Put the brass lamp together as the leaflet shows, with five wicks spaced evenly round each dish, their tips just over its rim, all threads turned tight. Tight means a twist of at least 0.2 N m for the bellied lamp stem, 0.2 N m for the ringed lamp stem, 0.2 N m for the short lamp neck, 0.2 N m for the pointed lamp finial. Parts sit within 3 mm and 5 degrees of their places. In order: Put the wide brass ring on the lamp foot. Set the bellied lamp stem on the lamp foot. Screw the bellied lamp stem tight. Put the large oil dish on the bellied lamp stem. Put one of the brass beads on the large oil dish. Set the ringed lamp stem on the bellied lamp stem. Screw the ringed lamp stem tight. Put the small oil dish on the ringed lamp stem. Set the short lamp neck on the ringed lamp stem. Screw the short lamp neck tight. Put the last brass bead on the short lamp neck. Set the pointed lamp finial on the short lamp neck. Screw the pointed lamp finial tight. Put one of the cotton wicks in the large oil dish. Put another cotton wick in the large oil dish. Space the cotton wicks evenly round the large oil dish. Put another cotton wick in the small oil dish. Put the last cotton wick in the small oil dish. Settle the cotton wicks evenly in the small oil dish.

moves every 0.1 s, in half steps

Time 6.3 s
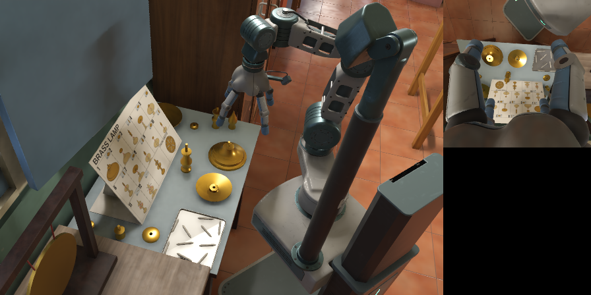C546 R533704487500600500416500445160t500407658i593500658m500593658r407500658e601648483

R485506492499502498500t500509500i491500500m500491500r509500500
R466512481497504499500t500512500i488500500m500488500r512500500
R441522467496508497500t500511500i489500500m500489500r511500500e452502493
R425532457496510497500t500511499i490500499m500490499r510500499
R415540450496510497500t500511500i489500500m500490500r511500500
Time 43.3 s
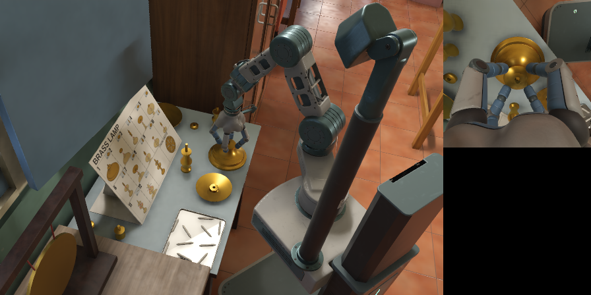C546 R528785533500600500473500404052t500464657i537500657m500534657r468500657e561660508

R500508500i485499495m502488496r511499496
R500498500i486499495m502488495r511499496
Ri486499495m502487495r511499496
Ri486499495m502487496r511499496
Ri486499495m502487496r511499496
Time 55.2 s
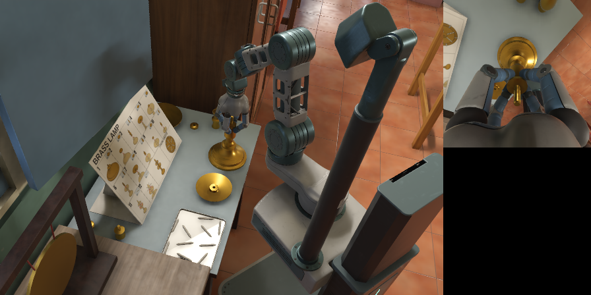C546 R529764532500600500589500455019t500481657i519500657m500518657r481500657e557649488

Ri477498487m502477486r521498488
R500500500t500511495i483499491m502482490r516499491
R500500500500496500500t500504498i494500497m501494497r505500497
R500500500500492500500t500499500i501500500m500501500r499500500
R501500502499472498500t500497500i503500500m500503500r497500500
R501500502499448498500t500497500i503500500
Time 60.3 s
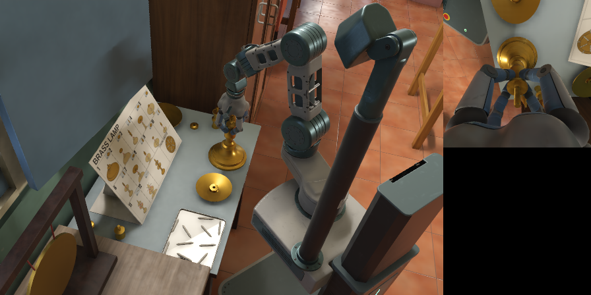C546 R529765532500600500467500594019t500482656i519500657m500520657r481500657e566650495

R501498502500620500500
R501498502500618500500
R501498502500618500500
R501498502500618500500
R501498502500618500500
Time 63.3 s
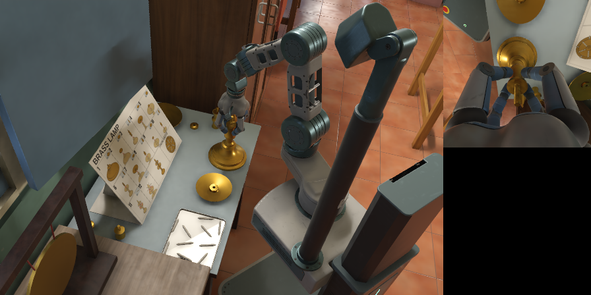C546 R529764533500600500440500580030t500475657i524500657m500524657r476500658e566650495

R500500500500382500500
R500500500500382500500
R500500500500380500500
R500500500500380500500
R500500500500382500500
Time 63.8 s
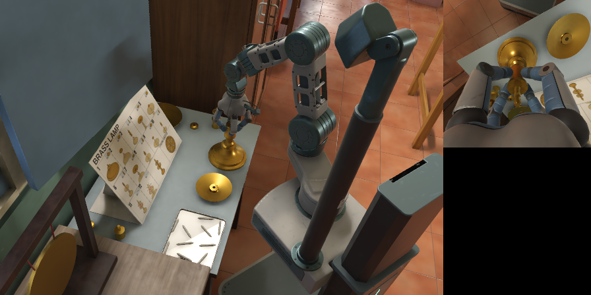C546 R529764533500600500402500482030t500475657i524500657m500524657r476500658e569651498

R500498500500382500500
R500498500500380500500
R500500500500380500500
R500500500500382500500
R500500500500386500500
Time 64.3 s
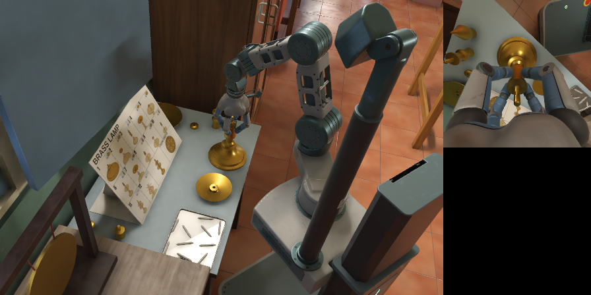C546 R529764533500600500472500404030t500475657i524500657m500524657r476500658e572652499

R500500500500406500500
R500500500500432500500
R500498500501462502500
hold
R500500500
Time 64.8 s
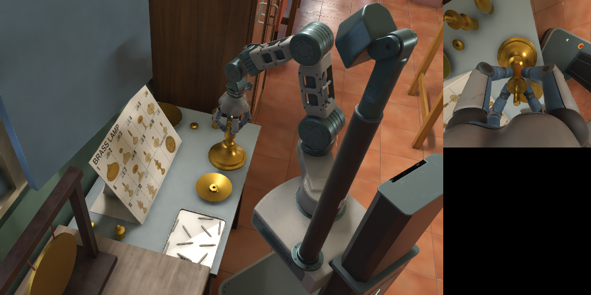C546 R529764533500600500515500401030t500475657i524500657m500524657r476500658e573652500

hold
Rt500504500i496500500m500496500r505500500
R500500500500502500500
R500500500500506500500i496500500m500496500r505500500
R500500500500520500500t500504501i496500501m500496501r501500500
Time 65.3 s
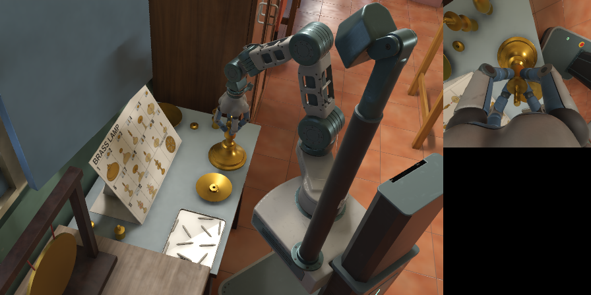C546 R529764533500600500511500401023t500479657i521500657m500521658r479500658e573652500

R500500500500540500500i501500500m500501500
R500500500500570500500t500502499i496500498m500496498r506500498
R500500500499598498500t500507495i486500492m500486492r516500492
R502500499499610498500t500512492i477500487m500477487r523500487e497500499
R502500499500610500500t500514492i476500487m500477487r524500486
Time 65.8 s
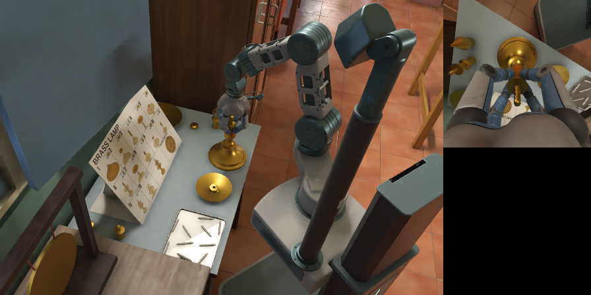C546 R528764533500600500437500422019t500481656i519500657m500519656r482500657e572652499

R502498499500610500500
R500498500500612500500
R500498500500612500500
R500498500500612500500
R500498500500610500500
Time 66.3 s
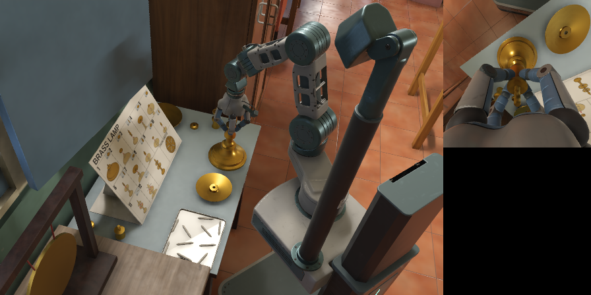C546 R529764533500600500401500514019t500481656i519500657m500519656r482500657e570651498

R500498500500610500500
R500498500500612500500
R500498500500612500500
R500498500500610500500
R500498500500610500500
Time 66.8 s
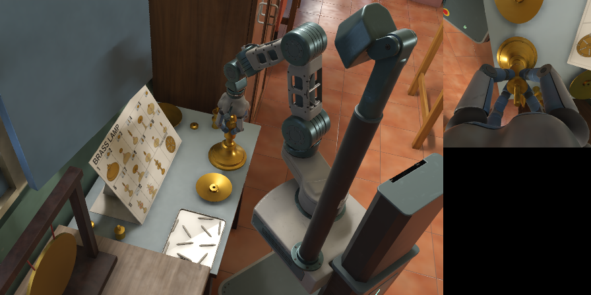C546 R529765533500600500461500592019t500481656i519500657m500519656r482500657e567650496

R500498500500612500500
R500498500500612500500
R500498500500610500500
R500498500500610500500
R500498500500610500500
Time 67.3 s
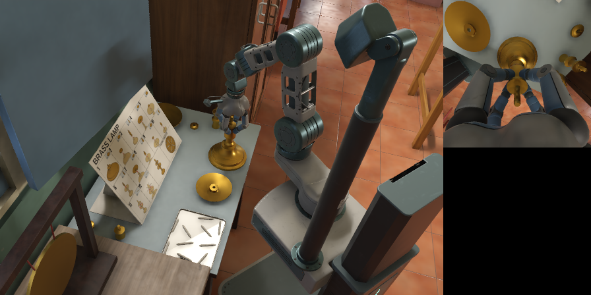C546 R529765533500600500559500580019t500481656i519500657m500519656r482500657e563650493

R500498500500612500500e492498493
R500498500500612500500
R500498500500610500500
R500498500500610500500
R500498500500608500500
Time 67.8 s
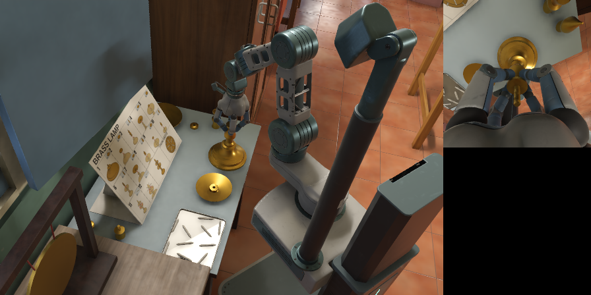C546 R529765532500600499600500490019t500481656i519500657m500519656r482500657e559649491

R500498500502588499500
R500498500502564499500
R500498500500534500500
hold
hold
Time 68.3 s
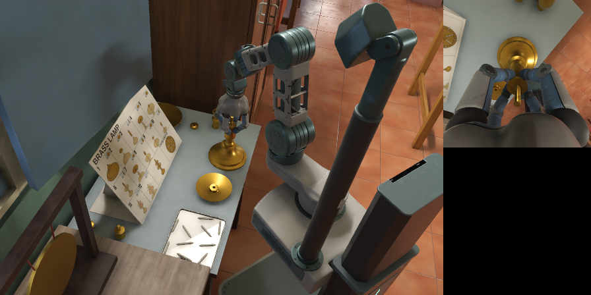C546 R529765532500600500588500452019t500481656i519500657m500519656r482500657e557650489

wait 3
R501496502
hold
hold
Rt500507497i488500494m500489495r512500494
R500496500500494500500t500499500i501500500m500499500r501500500
R500496500500474500500t500498500i502500500m500502500r498500500
R500498500500450500500t500497500i503500500m500503500r497500500
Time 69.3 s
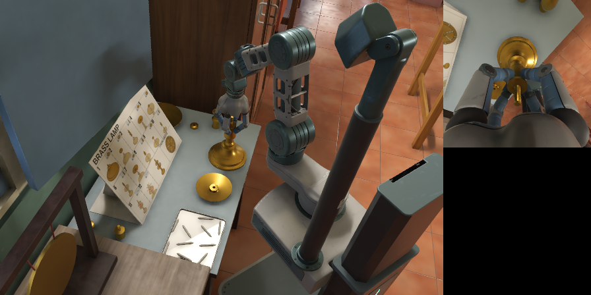C546 R528764533500600500592500460022t500479657i521500657m500521657r480500658e557649489

R500500500500422500500m500502499
R502500499500400500500
R502500499500390500500i501500500m500501500r497500500
R500500500500388500500t500499501i502500501m500502501
R500500500498388501500t500498501
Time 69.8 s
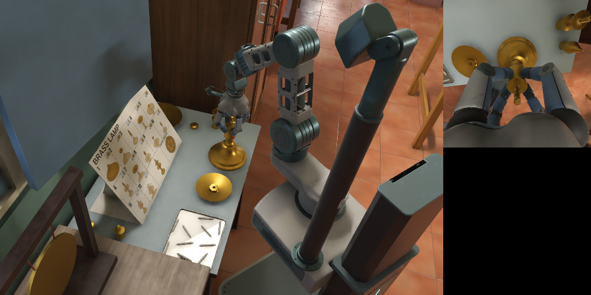C546 R529764533500600500589499546027t500477657i523500657m500523657r476500658e561649491

R500500500498388501500e521502516
R500500500500388500500i501500500m500501500
R500500500500388500500t500499500m500501500
R500500500500388500500
R500500500498388501500
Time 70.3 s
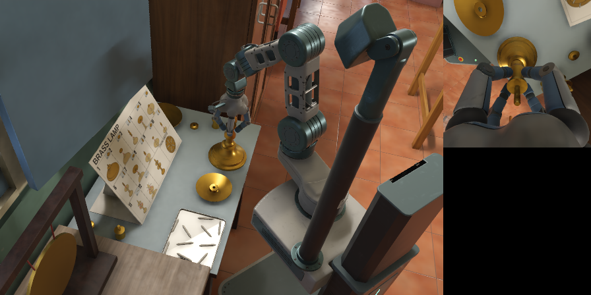C546 R529764533500600500504500600031t500475657i525500658m500525657r475500658e565650494

R501500502498388501500
R500500500500388500500
R500500500500388500500
R500500500500388500500
R500500500500388500500
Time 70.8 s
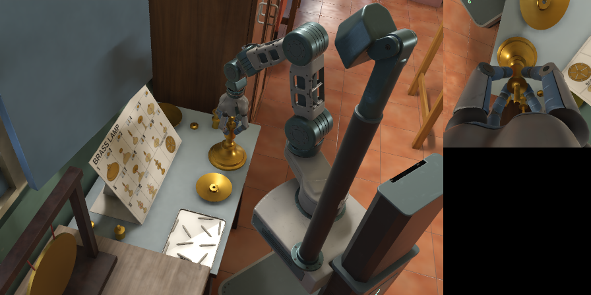C546 R529764533500600500415500553031t500475657i525500658m500525657r475500658e568650497

R500500500500388500500
R500500500500388500500
R500500500500388500500
R502498499500388500500
R502498499500388500500
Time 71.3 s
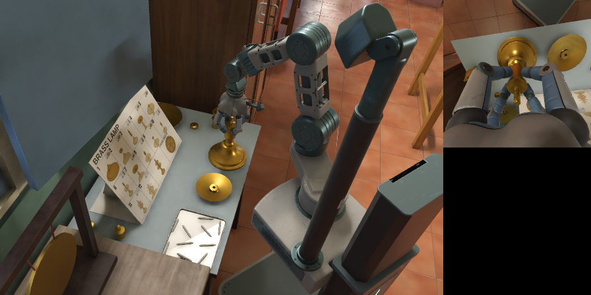C546 R529764533500600500411500454031t500475657i525500658m500525657r475500658e571651498

R500500500500388500500
R498500501500388500500
R500500500500388500500
R500500500500392500500
R500500500500410500500
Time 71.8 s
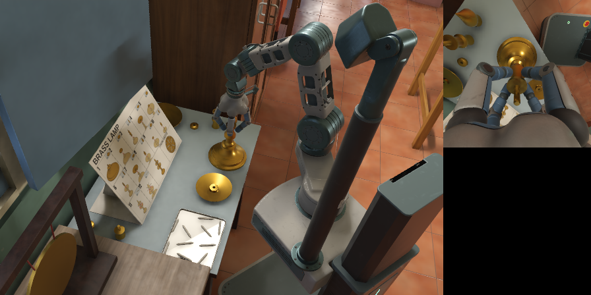C546 R529764533500600500495500400031t500475657i525500658m500525657r475500658e572652500

R500500500500436500500
R500500500500466500500
hold
hold
hold
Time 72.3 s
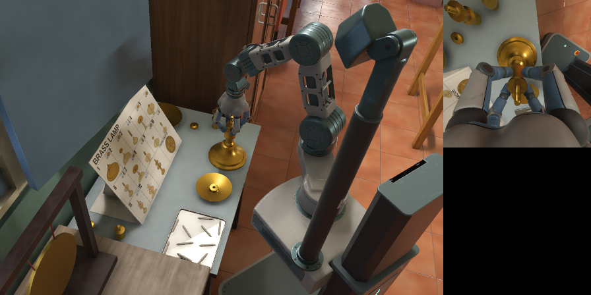C546 R529764533500600500525500403031t500475657i525500658m500525657r475500658e573652500

hold
hold
hold
R500502500
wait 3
Rt500505500i495500500m500495500r505500500
R500500500500504500500
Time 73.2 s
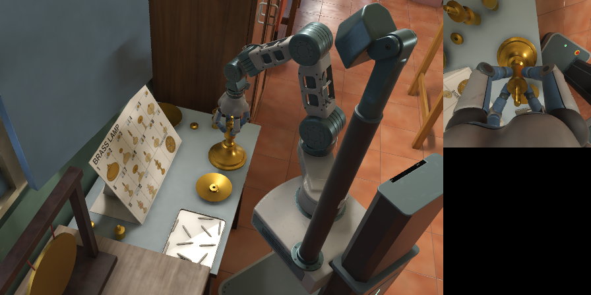C546 R529765533500600500525500403029t500476657i524500658m500524657r476500658e573652500

R500500500500520500500t500505500i495500500m500495500r505500500
R500500500500542500500t500505500i495500500m500495500r505500500
R500500500500572500500t500502499i496500498m500496498r504500498
R500500500500598500500t500508495i487500493m500487493r513500493
R500500500500610500500t500514492i479500488m500479488r522500488
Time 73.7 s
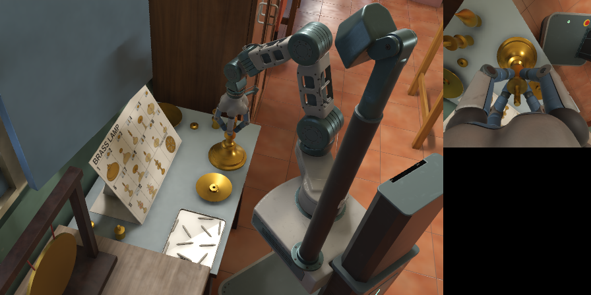C546 R529765533500600500474500403020t500480657i520500657m500520657r480500658e572652500

R500498500500614500500t500515491i476500486m500476486r524500486
R500498500500614500500t500514493i477500487m500477487
R500498500500612500500
R500498500500612500500e498498496
R500498500500614500500
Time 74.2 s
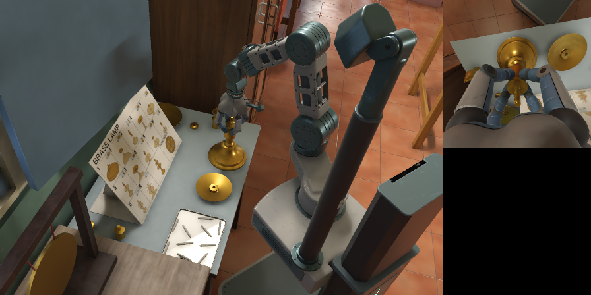C546 R529765533500600500403500475019t500481656i519500657m500519657r481500657e570651498

R500498500500614500500
R500498500499612498500
R500498500500612500500
R500498500500614500500
R500498500500614500500
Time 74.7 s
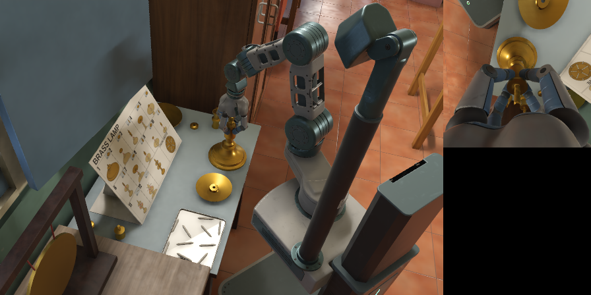C546 R529765533500600500430500572019t500481656i519500657m500519657r481500657e568650497

R500498500500612500500
R500498500500612500500
R500498500500614500500
R500498500500614500500
R500498500500612500500
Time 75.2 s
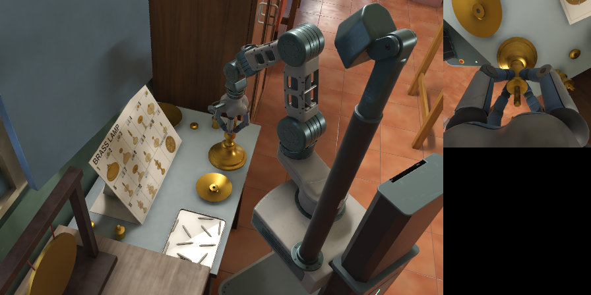C546 R529765533500600500528500596019t500481656i519500657m500519657r481500657e564650494

R500498500500612500500
R500498500500612500500
R500498500500612500500e492498493
R500498500500614500500
R500498500500614500500
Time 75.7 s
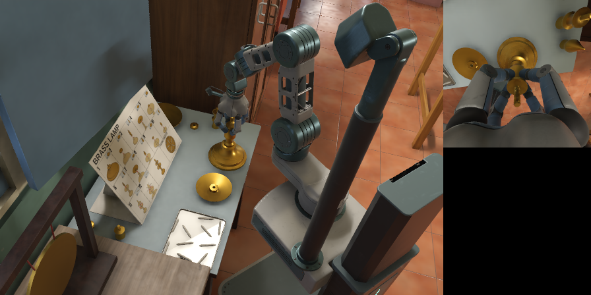C546 R529765533500600500597500524019t500481656i519500657m500519657r481500657e560650492

R500498500500610500500
R500498500500588500500
R500498500500564500500
R500498500500534500500
R500498500500512500500
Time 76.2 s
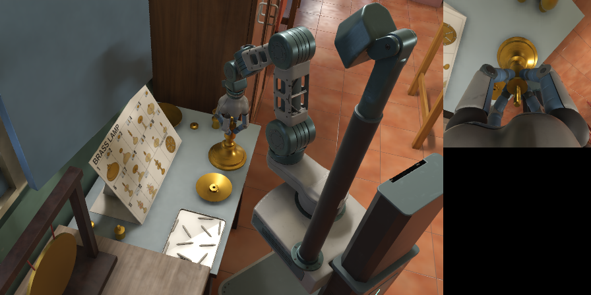C546 R529765533500600500589500455019t500481656i519500657m500519657r481500657e557650490

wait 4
R500496500
hold
hold
R500496500500498500500t500507497i488500494m500488494r512500494
R500496500500492500500t500499500i501500500m500499500r500500501
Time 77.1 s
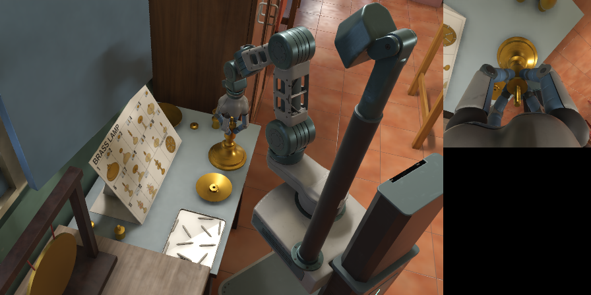C546 R529765533500600500589500455020t500481657i519500657m500519657r481500657e557650489

R500496500500474500500t500498500i502500500m500502500r498500500
R500496500500450500500t500497500i503500500m500503500r497500500
R502498499500420500500r498500499
R502500499500396500500t500499500
R500500500500386500500i502500500m500501500r498500500
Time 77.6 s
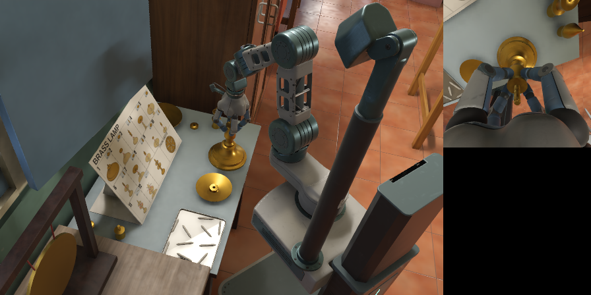C546 R529764533500600500598500521026t500478657i523500657m500523657r477500657e560649490

R500500500500384500500t500499500m500501500
R500500500500384500500t500498500m500501500
R500500500498384501500t500498501m500501500
R500500500498386501500
R501500502500386500500m500501500e521502516
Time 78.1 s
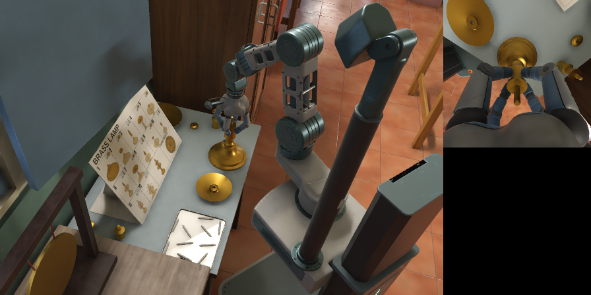C546 R528764533500600500528500596030t500475658i524500657m500524657r476500657e563650493

R501500502500384500500
R502500499500384500500
R499500498500384500500
R500500500500384500500
R501500502500386500500
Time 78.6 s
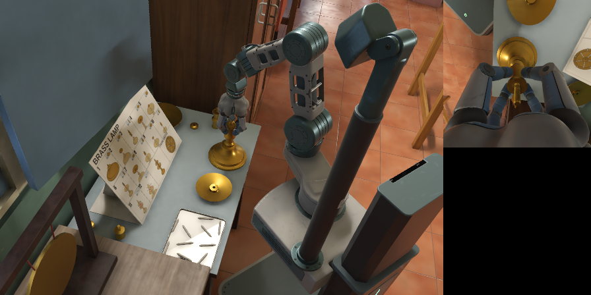C546 R529765533500600500429500570030t500475658i524500657m500525657r476500657e568650496

R500498500500386500500
R500498500500384500500
R500500500500384500500
R500500500500384500500
R500500500500384500500
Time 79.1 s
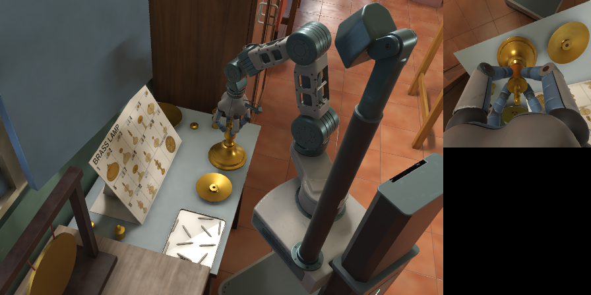C546 R529764533499600500405500470030t500475658i524500657m500525657r476500657e570651498

R500500500500384500500
R500500500500386500500
R500500500502386499500
R500498500502384499500
R500498500500384500500
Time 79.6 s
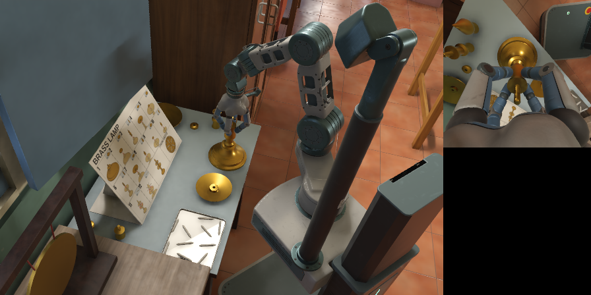C546 R528764533500600500481500402030t500475658i524500657m500525657r476500657e572652500

R500500500500388500500
R500500500500408500500
R500500500500434500500
R502500499500464500500
hold
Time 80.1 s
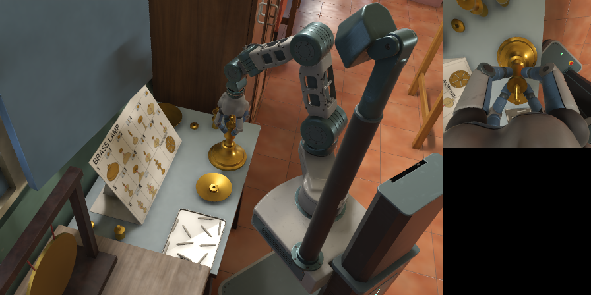C546 R529764533500600500543500410030t500475658i524500657m500525657r476500657e573653500

R500500500
hold
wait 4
R500502500
hold
hold
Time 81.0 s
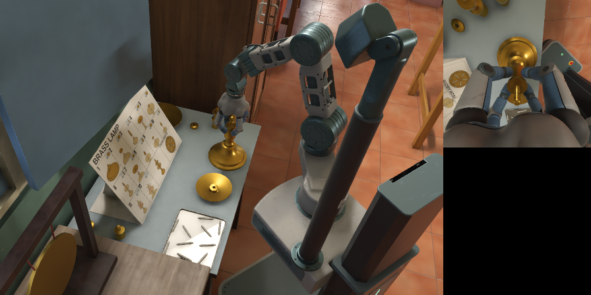C546 R529765533500600500542500409030t500475658i524500657m500525657r476500657e573653500

hold
R500498500500502500500t500506500i495500500m500495500r505500500
R500498500500506500500
R500500500500522500500t500506500i495500500m500495500r505500500
R500500500500542500500t500501499i498500500m500495500
R502500499500574500500t500505497i494500497m500494497r506500497
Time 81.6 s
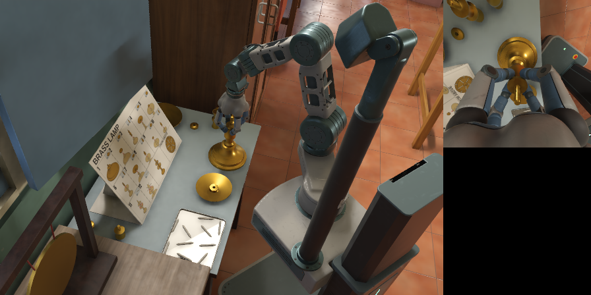C546 R528764533500600500527500404022t500480658i521500658m500521658r480500658e573652500

R502502499500602500500t500511494i485500492m500486492r515500492
R500502500500614500500t500516492i477500487m500478487r523500487
R500500500500616500500t500516492i477500487m500477487r524500486
R500500500500618500500r523500487
R500500500500618500500
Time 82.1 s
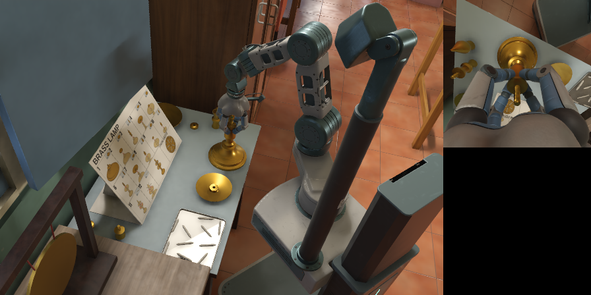C546 R529765533500600500432500427018t500482657i519500657m500519657r481500657e571651499

R500498500500618500500
R500498500500618500500
R500500500500616500500e495500498
R500500500500616500500
R500498500498618501500
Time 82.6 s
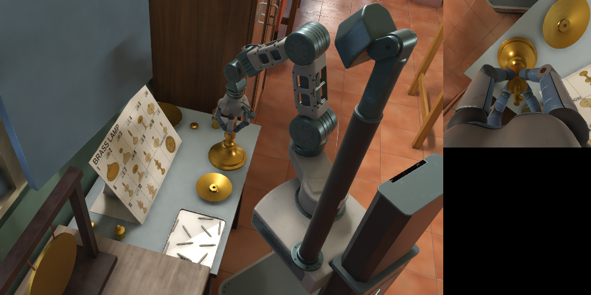C546 R529765533500600501404500527018t500482657i519500657m500519657r481500657e569651498

R500498500498618501500
R500500500500616500500
R500500500500616500500
R500498500500618500500
R500498500500618500500
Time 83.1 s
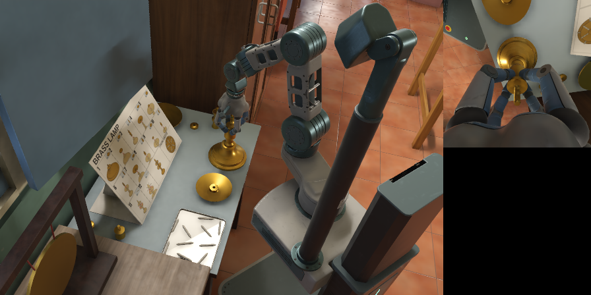C546 R529765533500600500480500598018t500482657i519500657m500519657r481500657e566650495

R500500500500618500500
R500500500500616500500
R500498500500616500500
R500500500500618500500
R500500500502618499500
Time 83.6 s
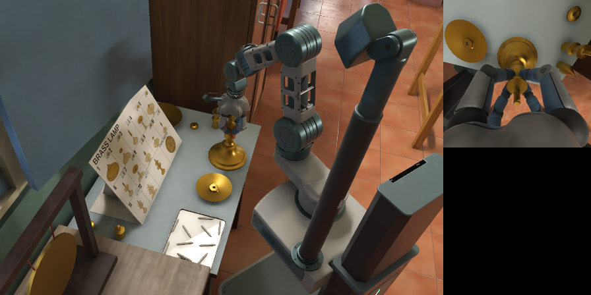C546 R528765533500600500578500563018t500482657i519500657m500519657r481500657e562650493

R500498500502614499500
R500500500500602500500
R500500500500588500500e496500496
R500498500500574500500
R502500499500564500500
